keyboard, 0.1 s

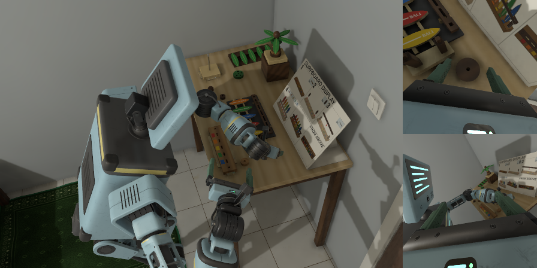R -5 943 701, 8 7 99, 92 39 -10, 110. L 184 1346 1090, 38 73 56, 83 -1 -55, 82. Base. Camera 1379, -7 74 67, 99 10 0

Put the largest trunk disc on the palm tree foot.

L> d2 f5 w1
